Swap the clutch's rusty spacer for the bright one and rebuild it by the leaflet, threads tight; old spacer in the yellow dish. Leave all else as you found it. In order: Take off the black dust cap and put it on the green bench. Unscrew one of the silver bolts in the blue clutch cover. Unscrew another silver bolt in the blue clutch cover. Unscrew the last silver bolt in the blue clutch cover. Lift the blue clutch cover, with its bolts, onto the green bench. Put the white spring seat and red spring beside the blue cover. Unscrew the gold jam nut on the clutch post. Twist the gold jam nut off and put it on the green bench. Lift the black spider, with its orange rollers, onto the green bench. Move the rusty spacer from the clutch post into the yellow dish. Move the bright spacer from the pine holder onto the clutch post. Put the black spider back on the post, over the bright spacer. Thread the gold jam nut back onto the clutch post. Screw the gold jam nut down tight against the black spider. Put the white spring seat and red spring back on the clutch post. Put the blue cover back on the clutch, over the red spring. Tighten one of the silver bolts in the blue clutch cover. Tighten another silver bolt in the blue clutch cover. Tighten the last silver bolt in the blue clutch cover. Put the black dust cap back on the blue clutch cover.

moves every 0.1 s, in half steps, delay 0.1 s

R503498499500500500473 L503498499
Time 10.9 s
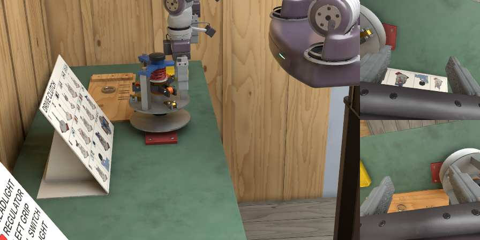C524 R504652743500600500510500400094e538538721 L495655647500600500510500400094e535544627

R497484489500498500500 L509498487
R486464475500496500500 L521498468
R468452445500492500500 L535498446
R448452414500488500500 L544498428
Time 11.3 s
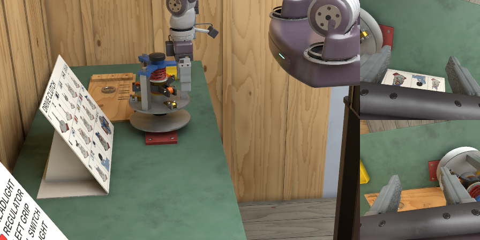C524 R502648740500600500512500401067e538536719 L498655643500600500510500400094e536543626

R433460395500488500500 L549498419
R428470388500488500500 L551498419
R426484387497486501500 L551498419
R426496387497486501500 L552498417
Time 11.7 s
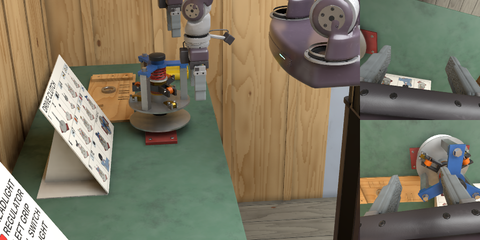C524 R487640718500600501521501402067e535533707 L508655626500600500510500400094e539537617

R441512406497488501500 L552498417
R461526432497490501500 L554498418
R481524463 L553498419
R494512486499498502500 L553498419
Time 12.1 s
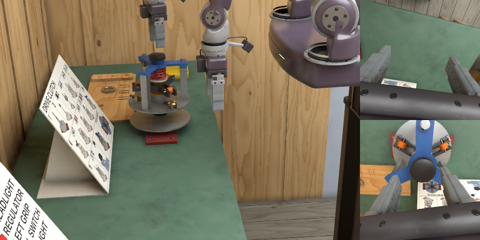C524 R476644700501600500529500404067e526539697 L520655607500600501509501400094e544532604

L554498418
L552498417
L552500417
L551500419e529496445
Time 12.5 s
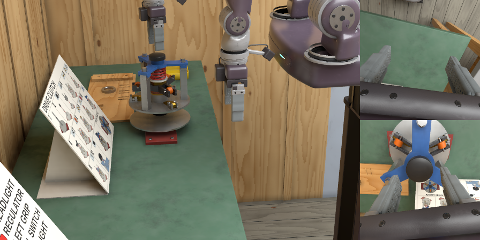C524 R476644700500600500529500404067e526539697 L530655592500600501509501400094e547530595

R500498500 L551498419
L551498419
L551498419
L551500419
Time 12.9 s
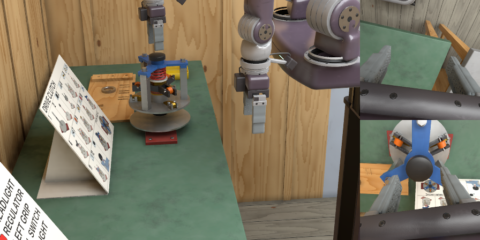C524 R476644700500600500529500404067e526540697 L540655575499600501509501400094e554530583

L546500429
L536498444
L523498465
hold
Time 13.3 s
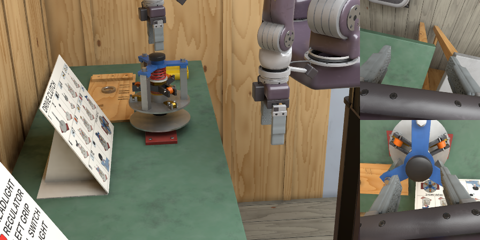C524 R476644699500600500529500404067e526540697 L549655561500600501509501400094e561530572

L505498496
hold
hold
hold
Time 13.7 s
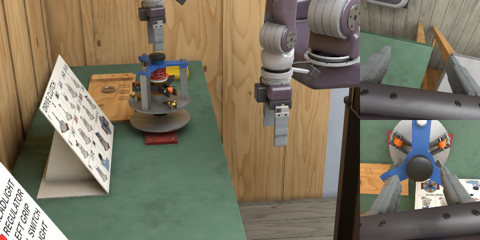C524 R475644700500600500529500404067e526540697 L550655560500600500509500400094e561530572

hold
R504498500
L502498501
R504498502
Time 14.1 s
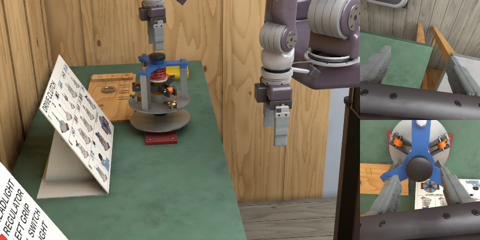C524 R476644700500600500529500404067e526540697 L550655560500600500510500400094e561530572

hold
hold
R502518501
R501538503
R501544503
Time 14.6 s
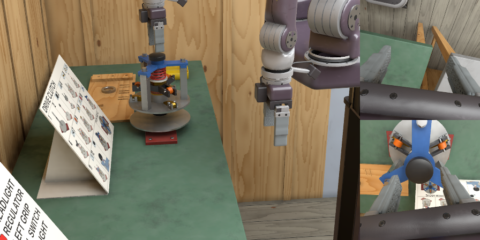C524 R476647700500600500529500404067e526540697 L550655560500600500510500400094e561530572

R502538501 L502498501
R503522499
R504506500
hold
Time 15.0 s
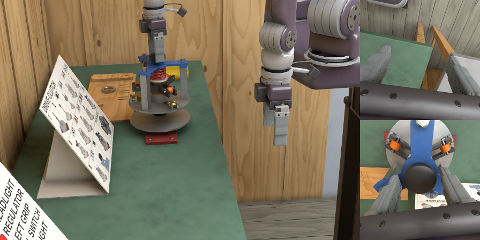C524 R476654700500600500529500404067e522545697 L550655560500600500510500400094e561530572

hold
hold
R502500501500500500460
R502500501500500500460
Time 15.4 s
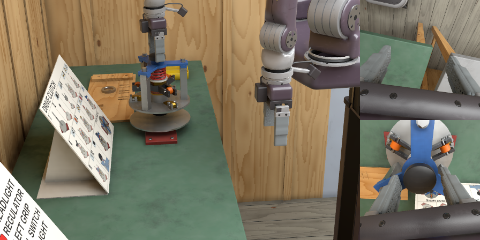C524 R476654700500600500529500404067e522545697 L550655560500600500510500400094e561530572

R502498501500500500460
R502498501499500502490
R502498501499500502490
R502498501500500500490
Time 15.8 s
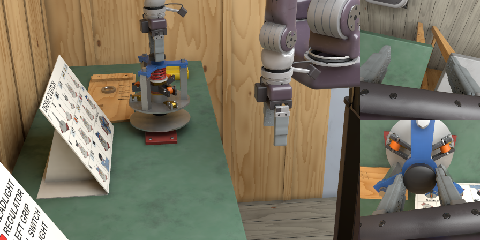C524 R476654700500600500529500404051e522545697 L550655560500600500510500400094e561530572

hold
hold
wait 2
R502486501
R503474499
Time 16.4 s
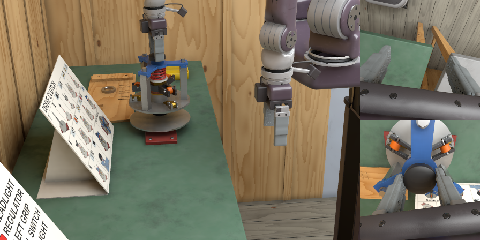C524 R476654700500600500529500404051e522545697 L550655560500600500510500400094e561530572

R505460496500506500500
R513458489500516500500
R533468463498536499500
R554488436498558499500
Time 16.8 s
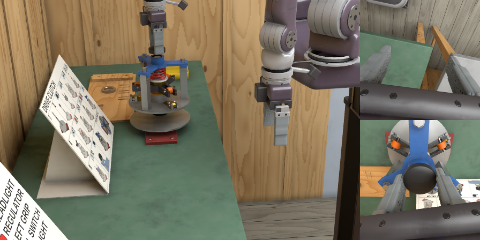C524 R477647699499600500524500403051e526540696 L550655560500600500510500400094e561530572

R568518416501572498500
R572544409501582498500
R569568414498586499500
R562586424497586501500
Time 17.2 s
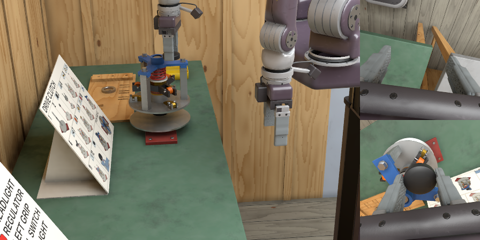C524 R491652680500600501466501406051e530539685 L550655560500600500510500400094e561530572

R553604437497584501500
R544614451498576499500
R531622467497546501500
R523628478499516502500 L502498501
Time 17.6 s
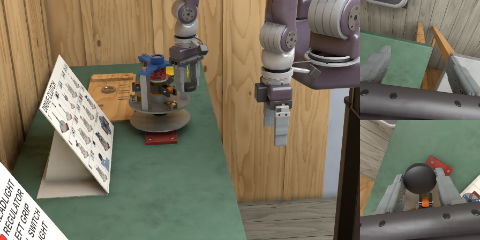C524 R501674667501600501420501439051e521555674 L550655560500600500510500400094e561530572

R514630490
R508630497
R503614504
R498590508
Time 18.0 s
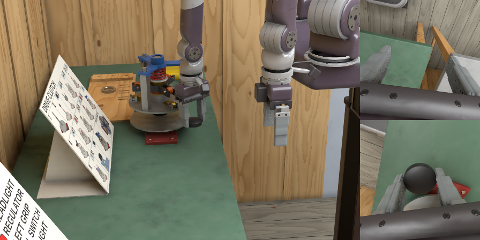C524 R503699665501600501419501442051e514573670 L550655560500600500510500400094e561530572

R499560506
R501536503
R504518502499500502500
hold
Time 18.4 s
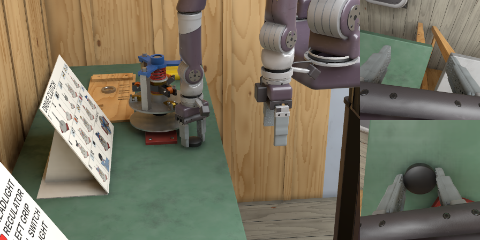C524 R502713666500600500419500442051e512587669 L550655560500600500510500400094e561530572

hold
hold
hold
R501500503e505502503
R501498503500500500516e507500504
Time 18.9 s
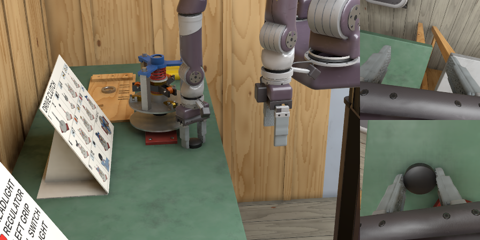C524 R502714666500600500419500442051e512588669 L550655560500600500510500400094e561530572

Re504500502
R502498501
hold
R502494501
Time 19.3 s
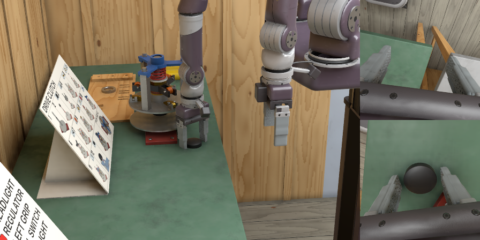C524 R502714666500600500419500442067e512588670 L550655560500600500510500400094e562530572

R502476501
R501450503
R500420504
R501396507500500500462
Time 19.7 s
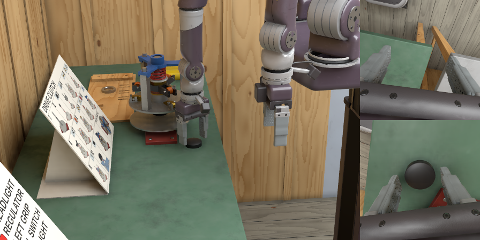C524 R502708666499600500419499442067e513582670 L550655560500600500510500400094e562530572

R499384511
R500382518499504497500
R498382526499522497500
R496386534501546498500
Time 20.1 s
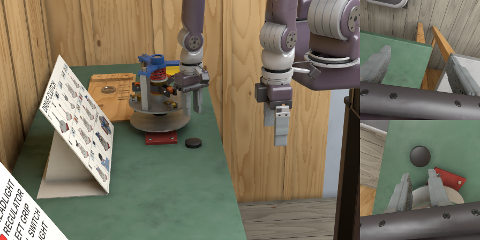C524 R502682669499600499417499444029e522555676 L550655560500600500510500400094e562530572

R492390545501574498500
R491396556501596498500
R489406569502604496500
R489418582502606496500
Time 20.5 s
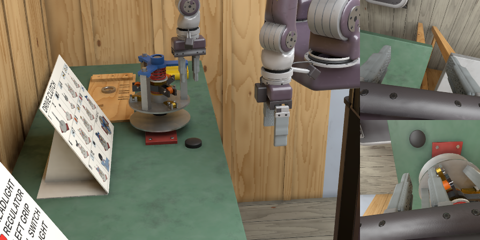C524 R500659679499600499400499498029e533539686 L550655560500600500510500400094e562530572

R485444594501602498500
R484472595501596498500
R488502575503578499500
R494520546503554499500
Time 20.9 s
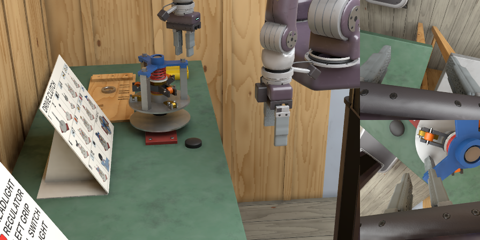C524 R497649697500600498423501564029e536535697 L550655560500600500510500400094e562530572

R498518521503530499500
hold
R502500501
hold
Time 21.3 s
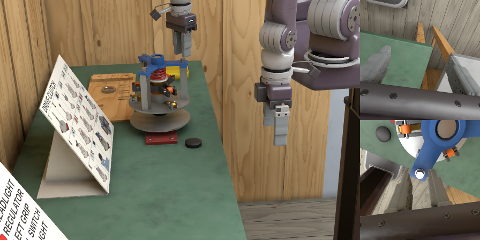C524 R496653701500600499437501578029e534537698 L550655560500600500510500400094e562530572

R502500501500494500495
R502504501500466500500
R504510502500440500500
R504518502499440502500
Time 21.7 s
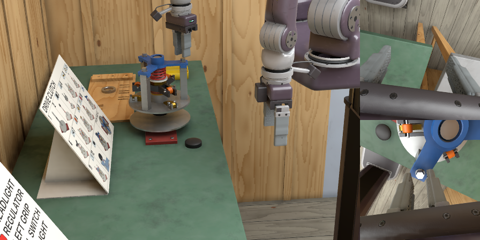C524 R496653701500600500429500571024e533537698 L550655560500600500510500400094e562530572

R502520501499454502500
R502514501500476500500
R502504501500492500476
hold
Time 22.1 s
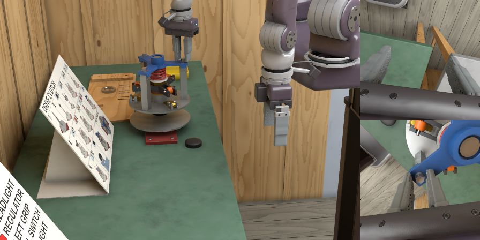C524 R496657701500600500410500543024e531540698 L550655560500600500510500400094e562530572

R504498502
hold
R504498502500492500500
R504498502500452500500
